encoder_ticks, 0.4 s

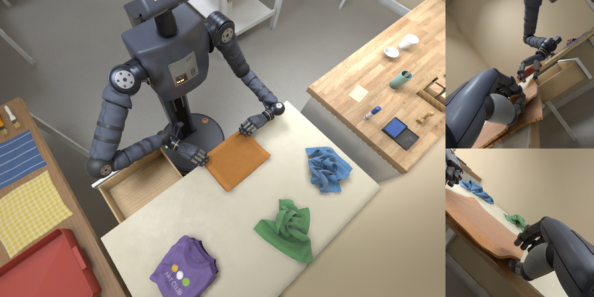R joints 52 54 -125 128 118 72 -65, 374 -120 831, 61 27 -74, 68 30 67, 26, tips 15 26 124, 21 68 125, 4 67 125, -12 68 121, -27 70 110. L joints 2 24 -4 89 110 -92 -90, 377 137 830, -7 -74 -67, 6 67 -74, 0, tips 16 -51 117, 21 -62 123, 4 -63 123, -13 -66 121, -28 -68 109. Torso joints 701. Base. Camera 702 -290 1839, -29 26 -92, 63 77 2
2638,2663,629,3501,3386,2871,1313,26,15,26,124,21,68,125,4,67,125,-12,68,121,-27,70,110,2075,2327,1999,3062,3295,1004,1021,0,16,-51,117,21,-62,123,4,-63,123,-13,-66,121,-28,-68,109,701,0,0,2048

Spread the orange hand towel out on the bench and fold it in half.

2629,2670,623,3511,3373,2878,1310,27,15,26,124,21,68,125,4,68,125,-13,67,122,-27,70,110,2061,2337,2014,3072,3300,1005,1022,4,16,-43,122,20,-62,124,4,-63,125,-13,-62,121,-28,-64,109,701,0,0,2048
